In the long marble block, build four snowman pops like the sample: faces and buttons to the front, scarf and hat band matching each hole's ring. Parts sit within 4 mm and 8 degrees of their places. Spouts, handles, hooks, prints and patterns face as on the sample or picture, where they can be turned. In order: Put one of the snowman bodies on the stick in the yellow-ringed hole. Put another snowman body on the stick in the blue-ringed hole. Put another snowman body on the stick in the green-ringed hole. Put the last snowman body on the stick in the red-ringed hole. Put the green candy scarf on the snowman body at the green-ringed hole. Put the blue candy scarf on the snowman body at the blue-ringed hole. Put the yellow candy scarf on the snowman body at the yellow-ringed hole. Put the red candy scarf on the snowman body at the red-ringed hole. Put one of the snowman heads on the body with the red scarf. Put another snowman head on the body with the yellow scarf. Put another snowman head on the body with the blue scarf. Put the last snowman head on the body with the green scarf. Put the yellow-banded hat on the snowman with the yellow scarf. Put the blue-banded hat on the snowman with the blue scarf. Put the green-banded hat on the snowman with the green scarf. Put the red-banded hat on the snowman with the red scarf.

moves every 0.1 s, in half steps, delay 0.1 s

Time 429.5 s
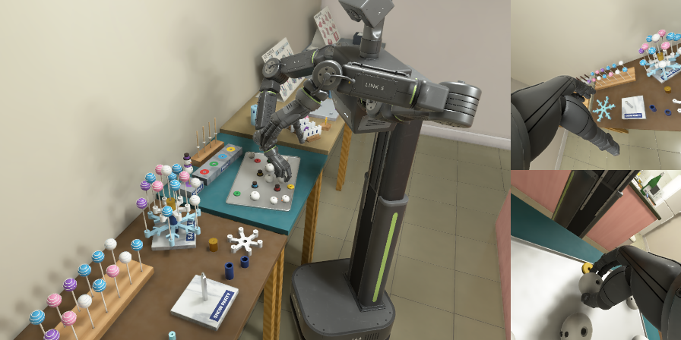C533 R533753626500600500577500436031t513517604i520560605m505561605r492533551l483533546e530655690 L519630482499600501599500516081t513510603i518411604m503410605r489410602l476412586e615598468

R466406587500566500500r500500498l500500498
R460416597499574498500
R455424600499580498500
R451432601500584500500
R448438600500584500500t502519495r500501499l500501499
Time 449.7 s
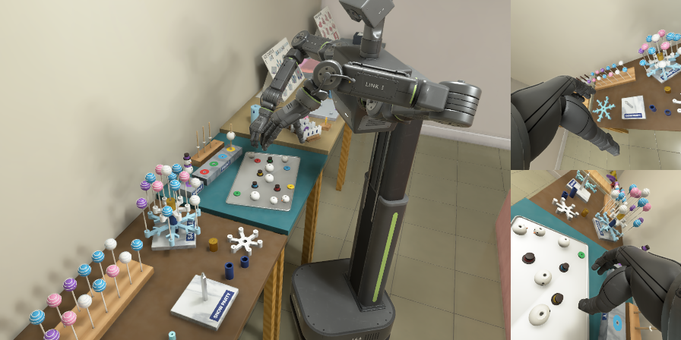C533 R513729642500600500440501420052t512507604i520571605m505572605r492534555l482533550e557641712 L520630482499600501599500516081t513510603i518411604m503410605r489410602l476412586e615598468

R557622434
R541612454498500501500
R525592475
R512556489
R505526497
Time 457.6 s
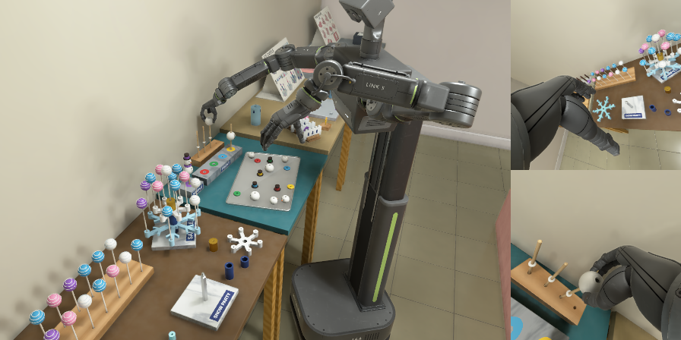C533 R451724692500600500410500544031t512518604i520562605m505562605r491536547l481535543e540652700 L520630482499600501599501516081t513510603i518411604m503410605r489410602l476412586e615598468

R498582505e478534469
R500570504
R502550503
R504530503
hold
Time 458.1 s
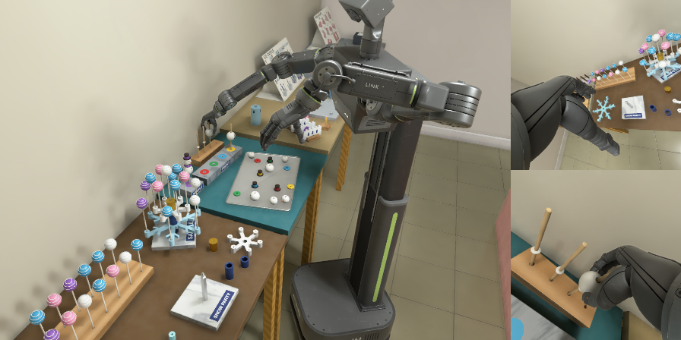C533 R451738692500600500410500544031t512518604i520562605m505562605r491536547l481535543e537657695 L519630482499600501599500516081t513510603i518411604m503410605r489410602l476412586e615598468

R503508501
hold
hold
R503478501
R503454501
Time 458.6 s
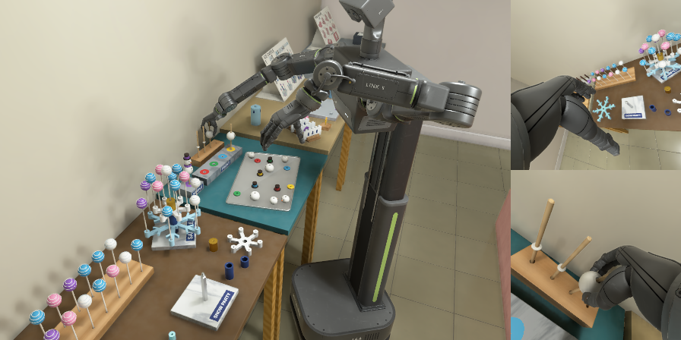C533 R451738693500600500410500544031t512518604i520562605m505562605r491536547l481535543e537657695 L520630482499600501599500516081t513510603i518411604m503410605r489410602l476412586e615598468

R501430502
R503422498500502500500
R511434487500508500500
R523452471500518500500
R536470450500536500500
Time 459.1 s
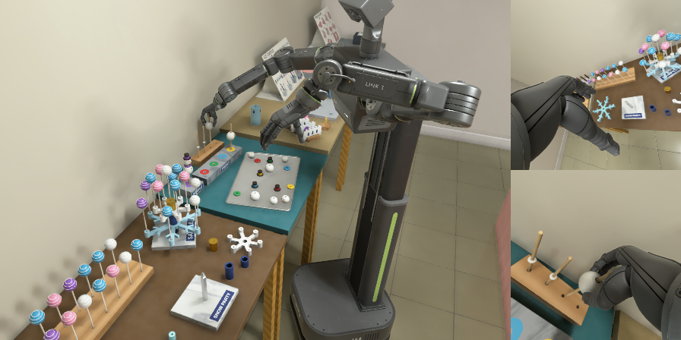C533 R452725691500600500412500548031t512518604i520562605m505562605r491536547l481535543e540651700 L520630482499600501599500516081t513510603i518411604m503410605r489410602l476412586e615598468

R548478434500552500500
R556486423500562500500
R558492420500562500500e476512477
R554500429500552500500e472508474
R543506442500538500500e469492476
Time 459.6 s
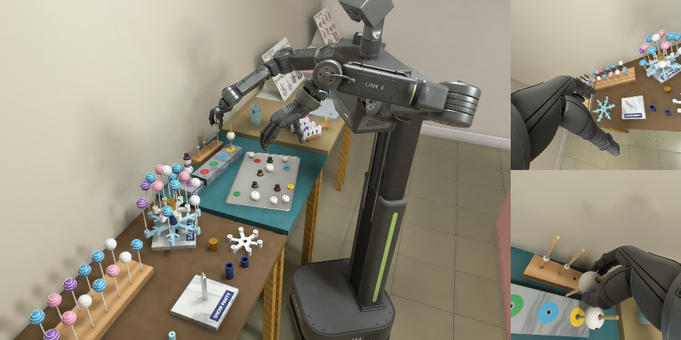C533 R463722676499600500438500578031t512518604i520562605m505562605r491536547l481535543e538652698 L520630482499600501599500516081t513510603i518411604m503410605r489410602l476412586e615598468

R527506467500524500500e474488482
hold
R505500497499504498500
hold
hold
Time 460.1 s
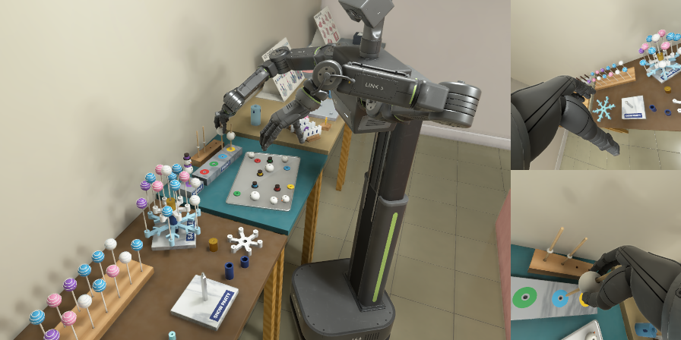C533 R466723671500600500447500585031t512518604i520562605m505562605r491536547l481535543e535651696 L519630482499600501599500516081t513510603i518411604m503410605r489410602l476412586e615598468

hold
hold
R504514500497500502500
R507530501494498506500
R505536502
R504532503
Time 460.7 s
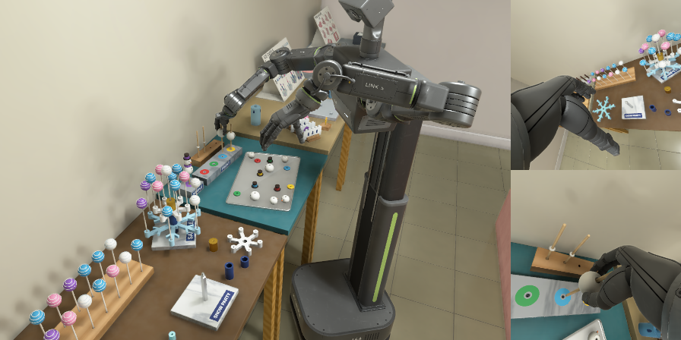C533 R467727671498600498446501584031t512518604i520562605m505562605r491536547l481535543e535652696 L520630482499600501599500516081t513510603i518411604m503410605r489410602l476412586e615598468

R503520501
hold
hold
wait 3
R501500502
R501502502
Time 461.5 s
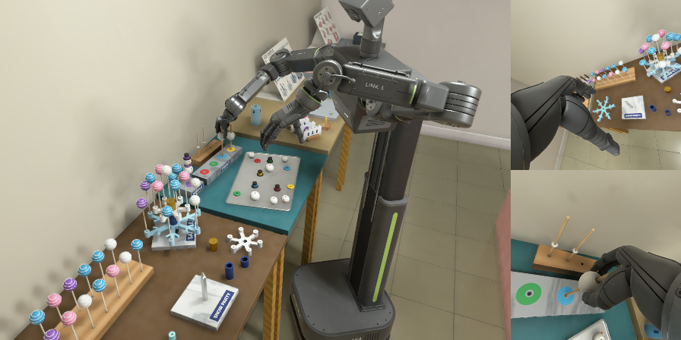C533 R467729671497600497446501584031t512518604i520562605m505562605r491536547l481535543e535653696 L520630482499600501599500516081t513510603i518411604m503410605r489410602l476412586e615598468

R501504502
R501506502
R503508501t503518496m499492498
R502510499
R502510499
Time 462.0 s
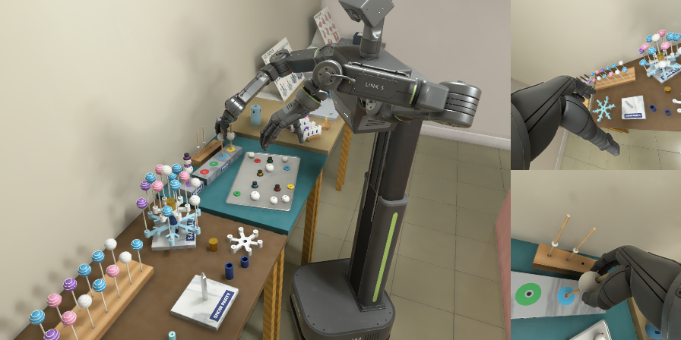C533 R467731671498600497446501584031t513518604i520562605m505562605r491536547l481535543e535654695 L520630482499600501599500516081t513510603i518411604m503410605r489410602l476412586e615598468

R502512499
R503512501
R503512501
R503512501
R503512501
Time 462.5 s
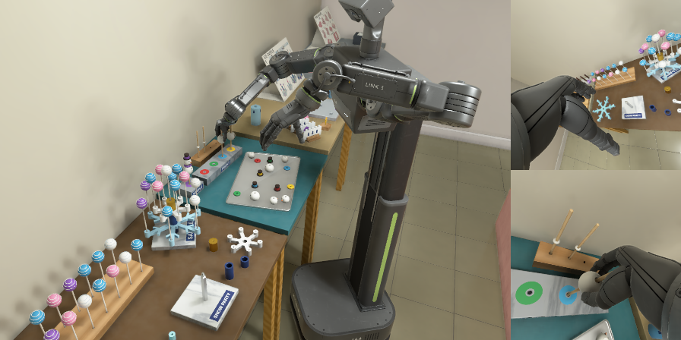C533 R467734671497600497446501584031t513518604i520562605m505562605r491536547l481535543e535656694 L520630482499600501599500516081t513510603i518411604m503410605r489410602l476412586e615598468

R503512501
R501512502
R501512502t501518495
R501512502
R502512499
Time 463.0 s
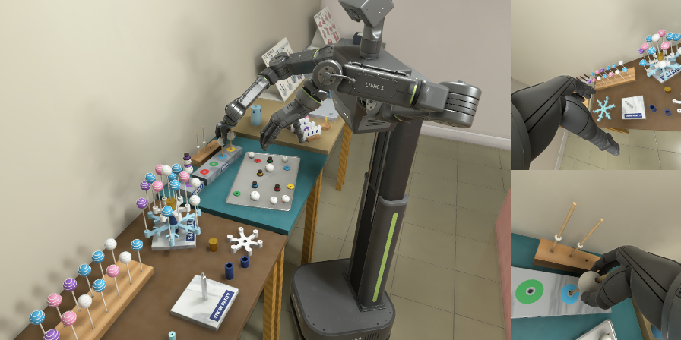C533 R467737671498600497446501584031t513518604i520562605m505562605r491536547l481535543e535657693 L520630482499600501599500516081t513510603i518411604m503410605r489410602l476412586e615598468

R502510499
hold
hold
hold
Rt500509498i500495499m500496499
Rt500500501i500499500m500499500
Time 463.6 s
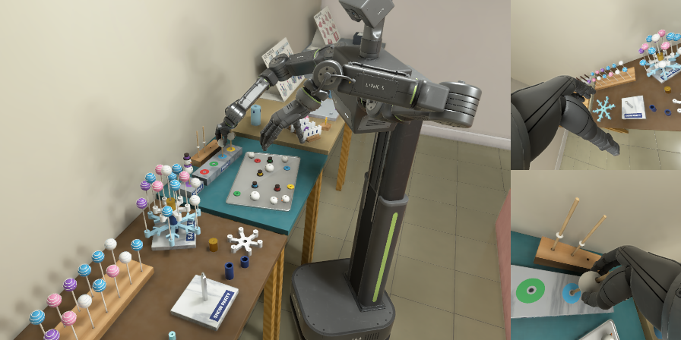C533 R467738671497600497446501584031t513518604i520562605m505562605r491536547l481535543e534658693 L520630482499600501599500516081t513510603i518411604m503410605r489410602l476412586e615598468

Rt500499500i500501500m500501500
Rt500499500i500502500m500502500
Rt500499499i500503500m500503500
Rt500499500i500503500m500503500
Rt500492500i500508500m500508500r500500502l501498502
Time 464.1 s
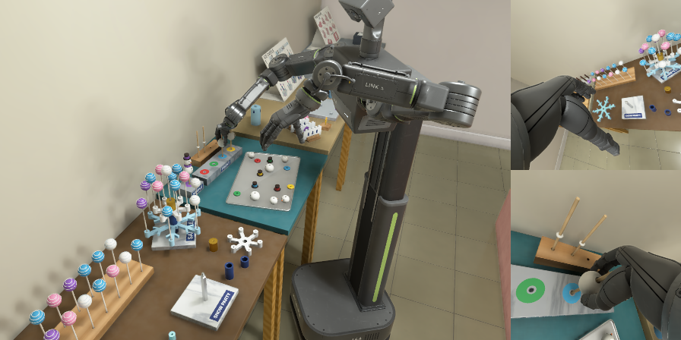C533 R467739671498600497446501584038t512515604i520565605m505565605r491536547l481535543e534658692 L519630482499600501599500516081t513510603i518411604m503410605r489410602l476412586e615598468

Ri500506500m500506500r500499503l500499502
Rr500499506l500498504
Rm501501500l500500503
Rl500500502
Rr500500502l501500501
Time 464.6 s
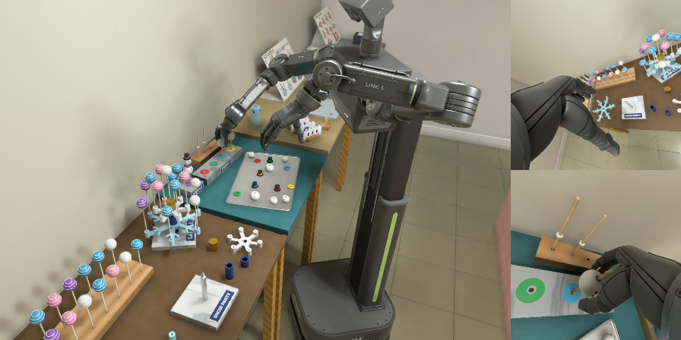C533 R467738671497600497446501584052t512507604i520571605m505571605r491535553l481534547e534658693 L520630482499600501599500516081t513510603i518411604m503410605r489410602l476412586e615598468

R503484501l500500501
R503456501l500500501
R503420501r500500501l500500501e506462524
R503386501e508446530
R503376501l501500501e505432529
R503388501r500499501e498426522
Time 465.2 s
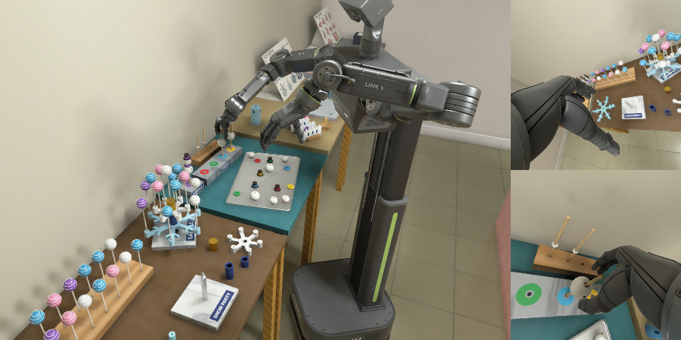C533 R467724671497600497446501584052t512507604i520571605m506571605r491534555l481534549e536649698 L519630482499600501599500516081t513510603i518411604m503410605r489410602l476412586e615598468

R501418502e496434514
R501454502l500499501
hold
hold
hold
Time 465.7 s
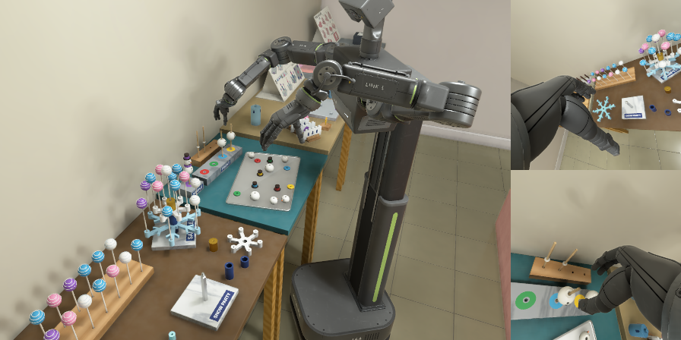C533 R467711671497600497446501584052t512507604i520571605m506571605r491533556l482533550e535641699 L519630482499600501599500516081t513510603i518411604m503410605r489410602l476412586e615598468

hold
B500505500
B501514500
B502525500
B502534500
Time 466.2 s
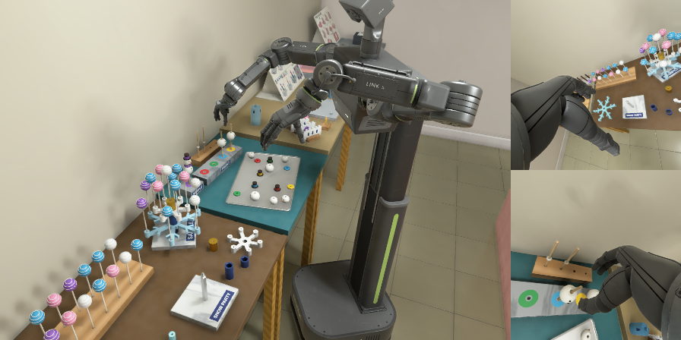C533 R467712667498600497446502584052t512507604i520571605m506571605r491533556l482533550e536641694 L520630478499600500599501516081t513510603i518411604m503410605r489410602l476412586e616598463

B503543500
B503550500
B504555499
B504558499
B504561500
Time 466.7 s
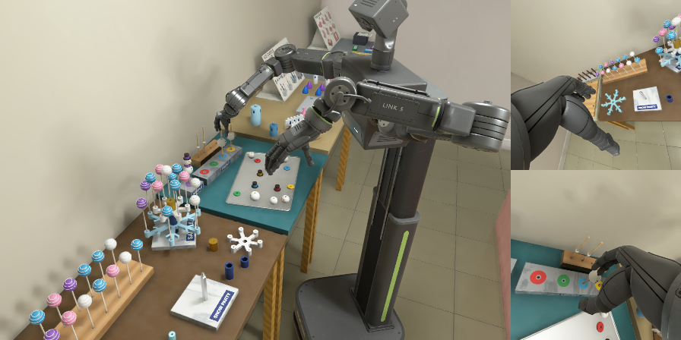C533 R470711638497600497446501584052t512507604i520571605m506571605r491533556l482533550e539641666 L522630449499600501599501516081t513510603i518411604m503410605r489410602l476412586e618598435

B504561500
B504560500
B503557500
B503553499
B503546499
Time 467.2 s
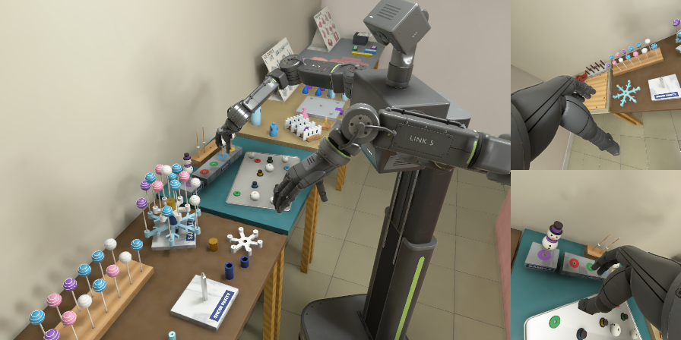C533 R473711606497600497446501584052t512507604i520571605m506571605r491533556l482533550e542641634 L526630416499600501599500516081t513510603i518411604m503410605r489410602l476412586e621598403

B503538500
B502530500
B501521500
B501510500
hold
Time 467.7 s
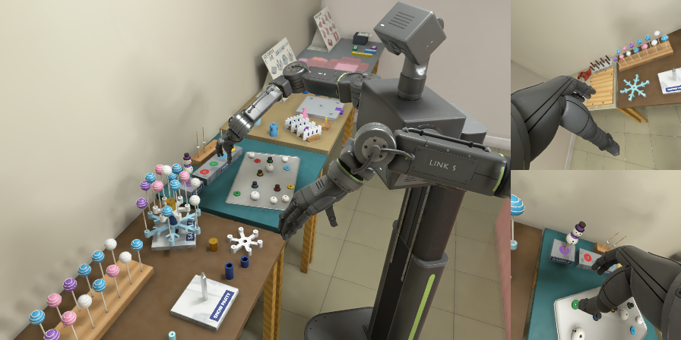C533 R475711591497600498446501584052t512507604i520571605m506571605r491533556l482533550e544641620 L527630402499600501599500516081t513510603i518411604m503410605r489410602l476412586e623598389

hold
hold
hold
hold
hold
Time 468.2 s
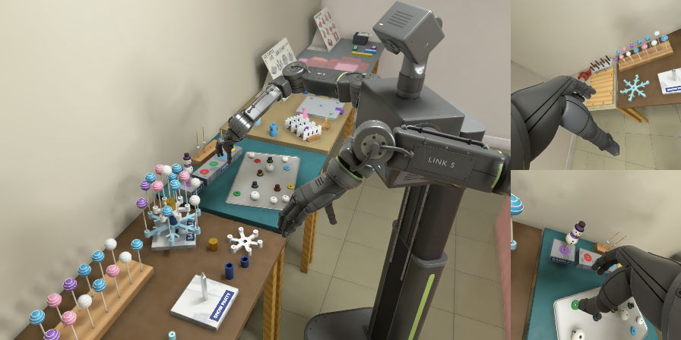C533 R474711593497600497446501584052t512507604i520571605m506571605r491533556l482533550e543641620 L527630403499600501599500516081t513510603i518411604m503410605r489410602l476412586e622598389

hold
hold
hold
hold
hold
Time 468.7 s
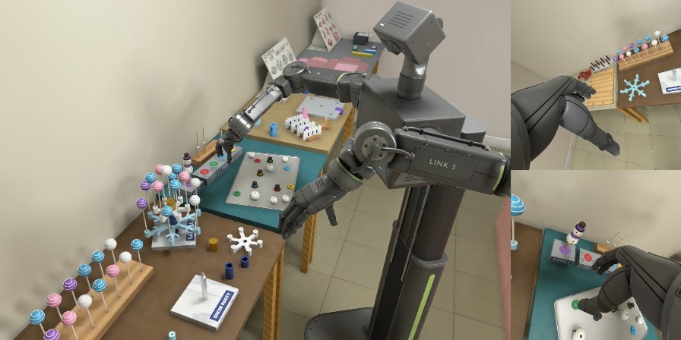C533 R474711593497600497446501584052t512507604i520571605m506571605r491533556l482533550e543641620 L527630403499600501599500516081t513510603i518411604m503410605r489410602l476412586e623598389

hold
R519498517
R536498540e531482526
R561508569e559480545
R579518589e580480554
R591532603
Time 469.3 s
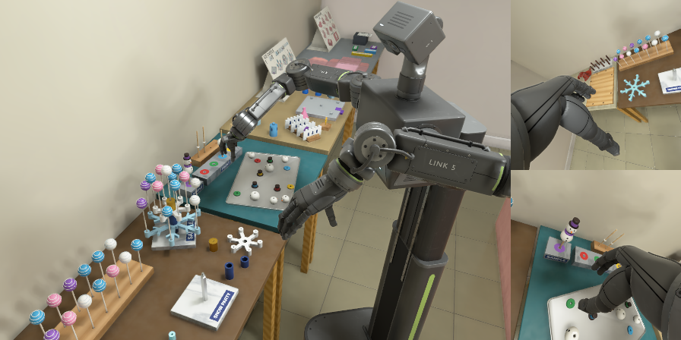C533 R481712600497600497446501584052t512507604i520571605m506571605r491533556l482533550e552638627 L526630403499600501599500516081t513510603i518411604m503410605r489410602l476412586e623598389

R593544606500504500500
R593552606502514499500
R591558603501526497500
R589562599501536497500
R586568597501544497500
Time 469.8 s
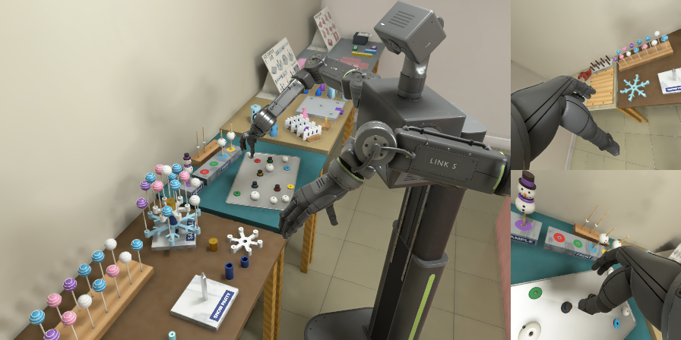C533 R500722623498600498454501589052t512507604i520571605m506571605r491533556l482533550e568637635 L527630403499600501599500516081t513510603i518411604m503410605r489410602l476412586e622598389

R584574593503548496500
R580580591503548496500
R573590583503546496500
R566594573503542496500
R548588553503534498500
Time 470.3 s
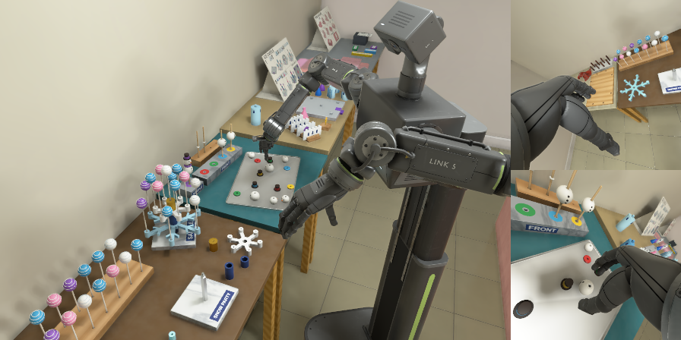C533 R517740643499600499487501599052t512507604i520571605m506571605r491533556l482533550e568640634 L527630403499600501599501516081t513510603i518411604m503410605r489410602l476412586e622598389

R530572534502524499500
R515546515
hold
hold
hold
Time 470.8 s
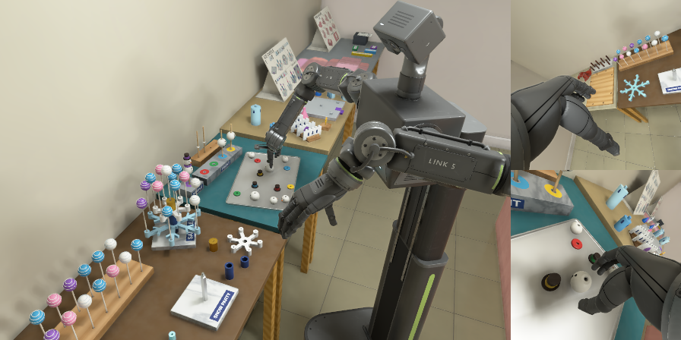C533 R522752648500600500501500600052t512507604i520571605m506571605r491533556l482533550e563646631 L527630403499600501599500516081t513510603i518411604m503410605r489410602l476412586e622598389

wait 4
R502500499
hold
hold
R498510508
R494522517
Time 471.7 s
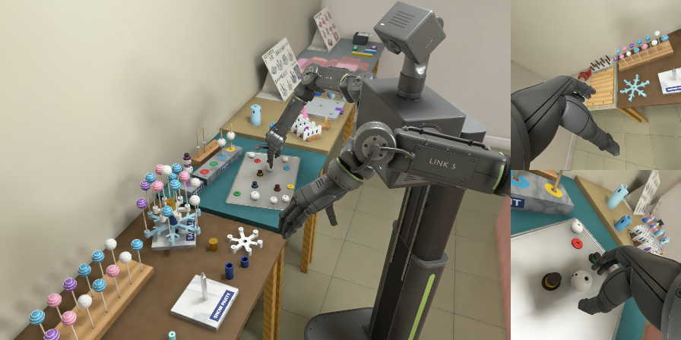C533 R522752648500600500501500600052t512507604i520571605m506571605r491533556l482533550e563646631 L527630403499600501599500516081t513510603i518411604m503410605r489410602l476412586e622598389

R493532520
R495534516
R499532510
R502526503e481518486
R503516501
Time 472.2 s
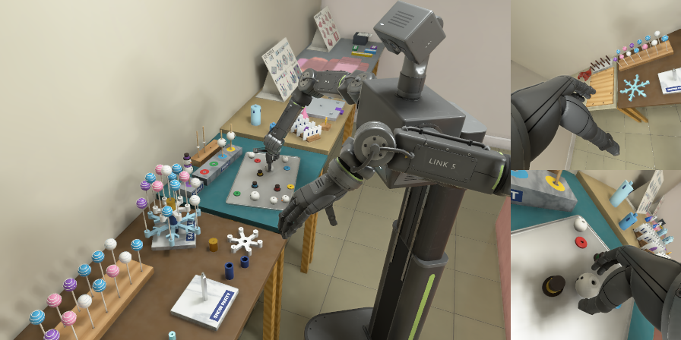C533 R521759652500600499501501600052t512507604i520571605m506571605r491533556l482533550e559651628 L527630403499600501599500516081t513510603i518411604m503410605r489410602l476412586e622598389

hold
hold
hold
Rt500503500i500497500m500497500
Rt500509500i500491500m500492500
Rt500505500i500494500m500494500
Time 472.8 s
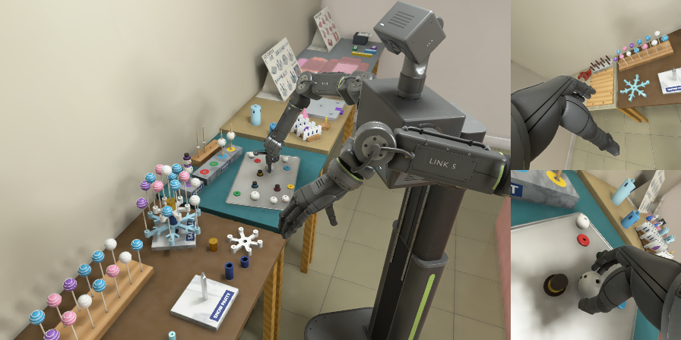C533 R521761652500600500501500600045t513510604i520567605m506568605r491533556l482533550e558652627 L527630403499600501599500516081t513510603i518411604m503410605r489410602l476412586e622598389

Rt500506500m500497500r500500499l501500499
Rt500501500i500498500m500498500r501500500l501500500
Rt500504500i500495500m500495500
Rt500504500
Ri499499500m500499500
Rt501512498i499496499m500496499r499500498l500500498
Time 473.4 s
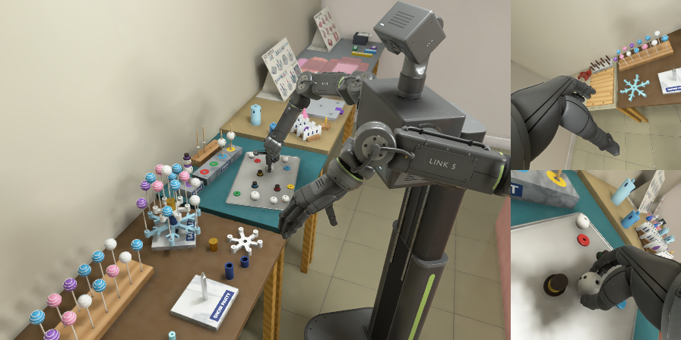C533 R521761652500600500501500600036t512514605i520562606m506562606r492533556l482533550e558652627 L527630403499600501599500516081t513510603i518411604m503410605r489410602l476412586e622598389

Rt502519495i499493498m499493497
R502494499t502519495i499491498m499491497r500500497
R502474499500496500500t501519496i499489498m500489497l501500498
R500446500500488500500t501518496r500500498
R494412497500468500500m500490497r500500498l501500498
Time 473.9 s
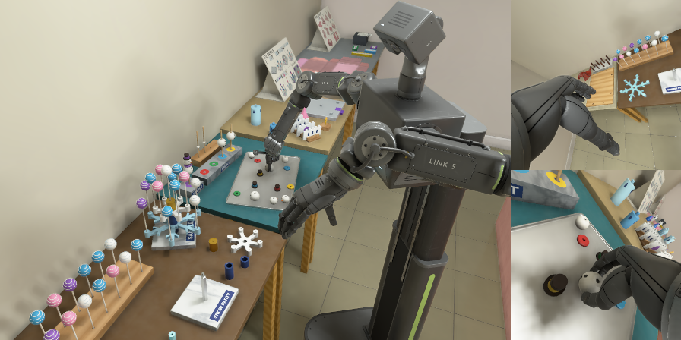C533 R521759652500600500500500600032t513517604i520561605m505562605r492533553l483533547e560649629 L526630403499600501599500516081t513510603i518411604m503410605r489410602l476412586e622598389

R488388491500448500500t501519495r500500498l500500498
R479380482500430500500
R469382476500420500500r500500498l500500498
R457390469501416502500
R450398464501412502500
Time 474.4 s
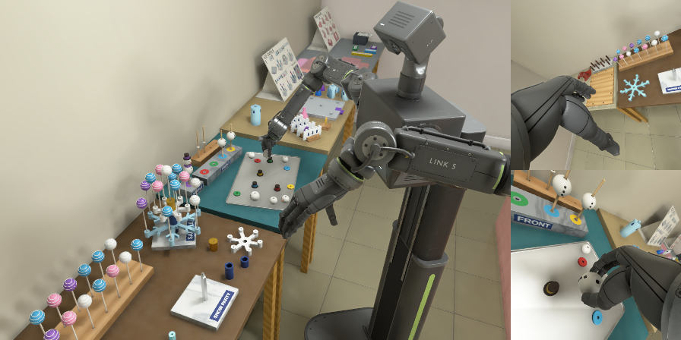C533 R516735648501600500457500590031t512517604i520561605m505561605r492533550l482533544e577634637 L527630403499600501599500516081t513510603i518411604m503410605r489410602l476412586e622598389

R442408457498412501500r500501499l500501499
R435416453498410501500
R429422450499412503500
R424428446499412503500r499501499l500501500
R414432440499414503500
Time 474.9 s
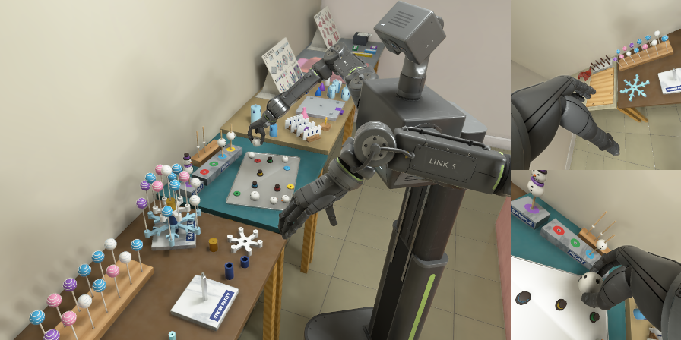C533 R503717639501600500411501546031t512517604i520561605m505561605r492534548l482534543e584629638 L527630403499600501599500516081t513510603i518411604m503410605r489410602l476412586e622598389

R406438433499420503500
R396446427499434503500
R387454421499450503500
R382464415501470502500
R378476412e390536463
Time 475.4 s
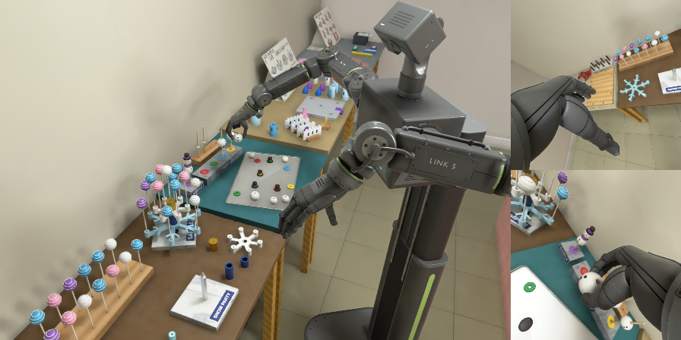C533 R481705624500600500400500497031t512517604i520561605m505561605r491535548l482534543e570634635 L527630403499600501599500516081t513510603i518411604m503410605r489410602l476412586e622598389

R379494409e383534450
R382508415501498502500
R403522428
R427526447
R460522469
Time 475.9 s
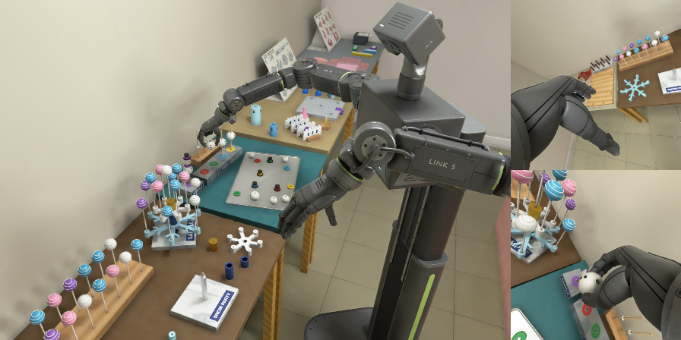C533 R456706606501600500400501492031t512517604i520561605m505561605r491535548l482534543e548641624 L526630403499600501599500516081t513510603i518411604m503410605r489410602l476412586e622599389

R484512488
hold
hold
hold
hold
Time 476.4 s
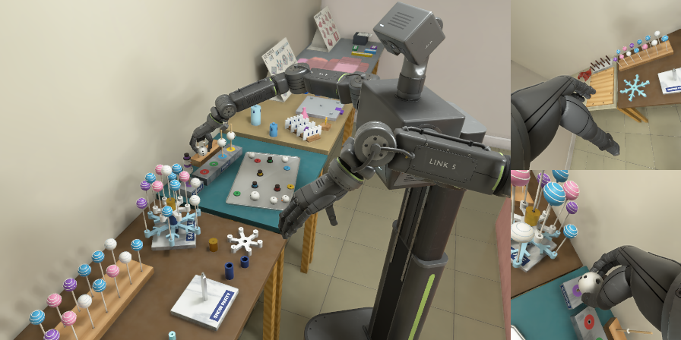C533 R452708603500600501400500492031t512517604i520561605m505561605r491535548l482534543e545642622 L527630403499600501599501516081t513510603i518411604m503410605r489410602l476412586e623599389

B500498500
R502498499 B499491500
B499480500
B498470499
B498461499
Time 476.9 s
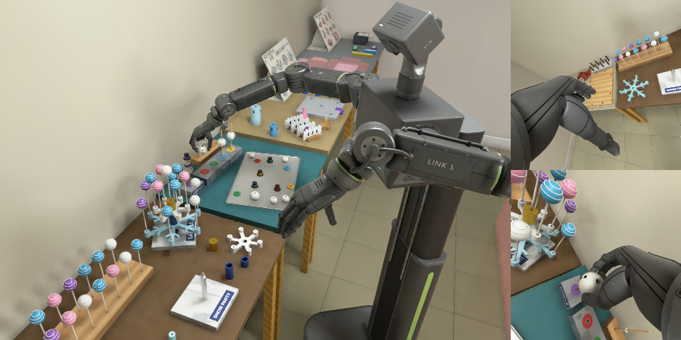C533 R452708607500600501400500492031t512517604i520561605m505561605r491535548l482534543e545643629 L526631407499600502599500516081t513510603i518411604m503410605r489410602l476412586e622598397

B497454499
B497447499
B497443499
B497440499
B496439499
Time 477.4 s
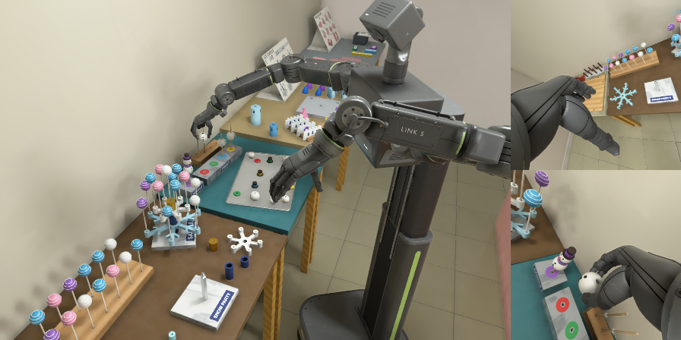C533 R449708637500600501400500493031t512517604i520561605m505561605r491535548l482534543e542642659 L523630436499600501599500515081t513510603i518411604m503410605r489410602l476412586e618599426

B496439499
B497441499
B497445499
B497451499
B498458499
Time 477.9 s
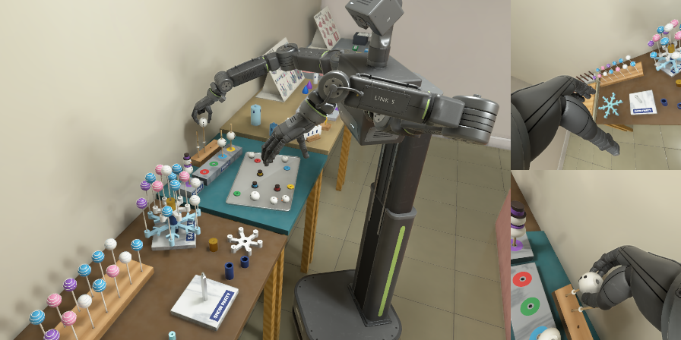C533 R447709670500600500400500493031t512517604i520561605m505561605r491535548l482534543e540643690 L519630470499600501599500515081t513510603i518411604m503410605r489410602l476412586e615599457

B498466499
R503494494500500500500 B498476500
B499486500
hold
hold
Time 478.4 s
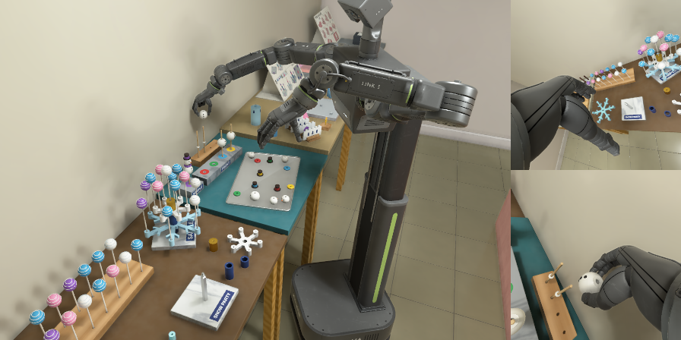C533 R446708685500600500400500494031t512517604i520561605m505561605r491535548l482534543e539642702 L518630484499600501599500515081t513510603i518411604m503410605r489410602l476412586e614599468

hold
hold
hold
hold
hold
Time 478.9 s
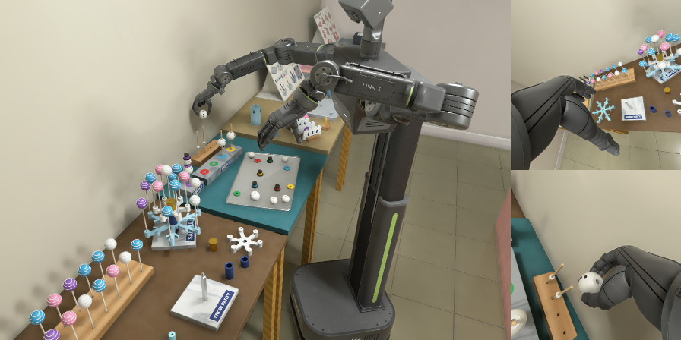C533 R446708684500600500400500494031t512517604i520561605m505561605r491535548l482534543e539642701 L518630483499600501599500515081t513510603i518411604m503410605r489410602l476412586e614599468

hold
hold
hold
hold
hold
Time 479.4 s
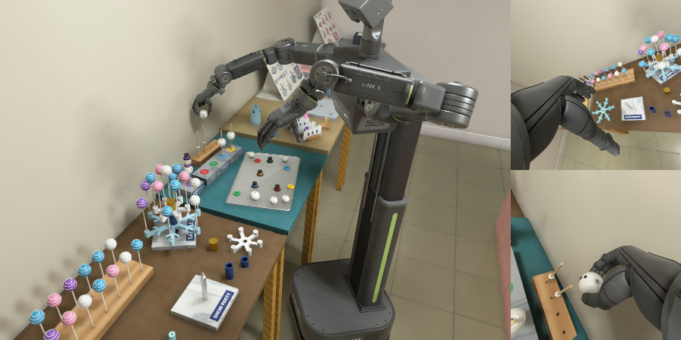C533 R446708684500600500400500494031t512517604i520561605m505561605r491535548l482534543e539642701 L518630483499600501599500515081t513510603i518411604m503410605r489410602l476412586e614599468

R502498492
R500498484
R500498484
R500498488
hold
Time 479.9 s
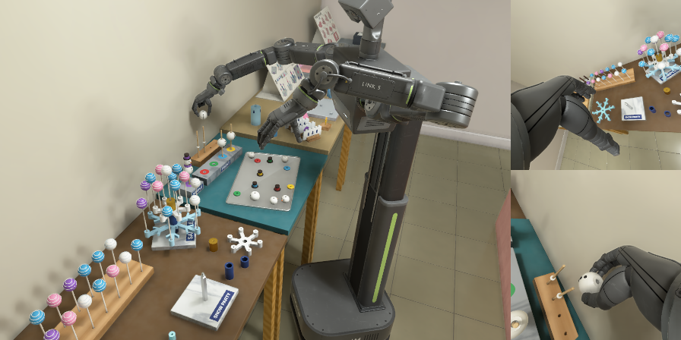C533 R445708682500600500400500494031t512517604i520561605m505561605r491535548l482534543e538643701 L518630483499600501599500515081t513510603i518411604m503410605r489410602l476412586e614599468

hold
hold
hold
hold
R503516496
R502534495
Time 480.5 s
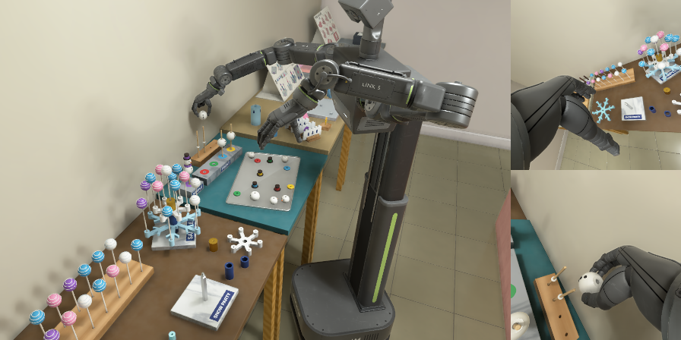C533 R445709681500600500400500494031t512517604i520561605m505561605r491535548l482534543e538643701 L518630483499600501599500515081t513510603i518411604m503410605r489410602l476412586e614599468

R502544495
R501542497
R502530499
R502520499
R503514501
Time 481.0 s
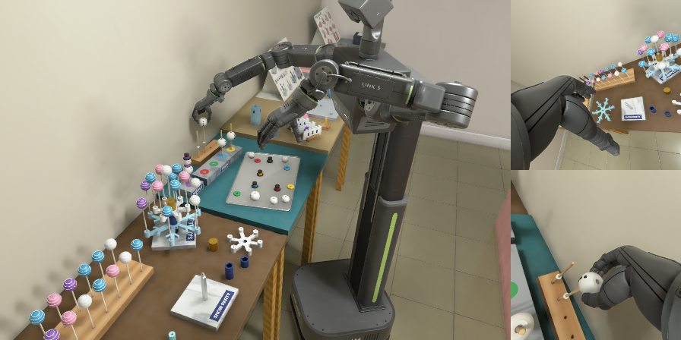C533 R445717680500600500400500494031t512517604i520561605m505561605r491535548l482534543e537646699 L518630483499600501599500515081t513510603i518411604m503410605r489410602l476412586e614599468

R503514501
R503520501
R501530502
R502552503
R500572504
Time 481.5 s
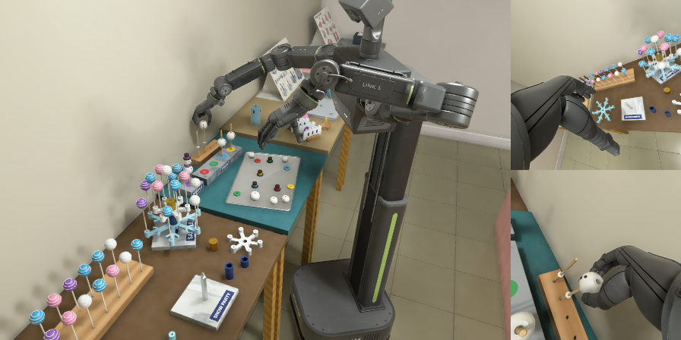C533 R445722681500600500400500493031t512517604i520560605m505561605r491535548l482534543e535649697 L518630483499600501599501515081t513510603i518411604m503410605r489410602l476412586e614599468

R501582506
R500582504
R500570504
R502552503
R504532503
